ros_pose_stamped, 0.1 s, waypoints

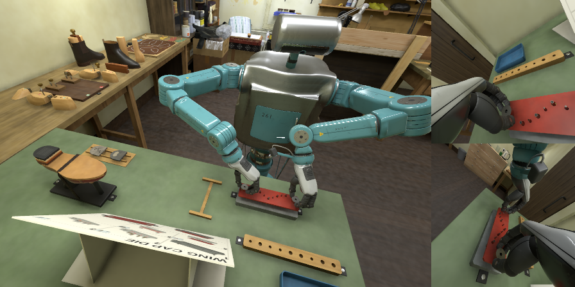R 509 -81 916, 0 -1 -100, 29 96 -1, 19, tips 15 30 124, 24 64 125, 6 64 125. L 510 96 917, 0 0 -100, -83 -55 0, 19, tips 16 -29 124, 24 -63 125, 6 -62 124. Base. Camera 939 -107 1478, -73 -15 -66, -25 97 6
right_pose: {position: {x: 0.5090, y: -0.0815, z: 0.9161}, orientation: {x: 0.147, y: 0.989, z: -0.004, w: 0.000}}
right_gripper: {position: 0.0185}
right_thumb: {thumb_x: 0.0150, thumb_y: 0.0303, thumb_z: 0.1239}
right_index: {index_x: 0.0237, index_y: 0.0637, index_z: 0.1248}
right_middle: {middle_x: 0.0059, middle_y: 0.0640, middle_z: 0.1250}
left_pose: {position: {x: 0.5100, y: 0.0964, z: 0.9170}, orientation: {x: 0.881, y: -0.473, z: 0.000, w: 0.000}}
left_gripper: {position: 0.0187}
left_thumb: {thumb_x: 0.0164, thumb_y: -0.0286, thumb_z: 0.1240}
left_index: {index_x: 0.0237, index_y: -0.0625, index_z: 0.1248}
left_middle: {middle_x: 0.0064, middle_y: -0.0620, middle_z: 0.1238}
base: {forward: 0.0000, left: 0.0000, turn_left: 0.000}

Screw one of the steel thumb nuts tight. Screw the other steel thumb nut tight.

right_pose: {position: {x: 0.5071, y: -0.0820, z: 0.9161}, orientation: {x: 0.317, y: 0.948, z: -0.004, w: 0.000}}
right_gripper: {position: 0.0037}
right_thumb: {thumb_x: 0.0164, thumb_y: 0.0372, thumb_z: 0.1217}
right_index: {index_x: 0.0236, index_y: 0.0596, index_z: 0.1238}
right_middle: {middle_x: 0.0059, middle_y: 0.0600, middle_z: 0.1231}
left_pose: {position: {x: 0.5096, y: 0.0975, z: 0.9173}, orientation: {x: 0.780, y: -0.625, z: 0.000, w: 0.000}}
left_gripper: {position: 0.0042}
left_thumb: {thumb_x: 0.0153, thumb_y: -0.0376, thumb_z: 0.1219}
left_index: {index_x: 0.0229, index_y: -0.0569, index_z: 0.1232}
left_middle: {middle_x: 0.0063, middle_y: -0.0603, middle_z: 0.1231}
base: {forward: 0.0000, left: -0.0001, turn_left: 0.000}
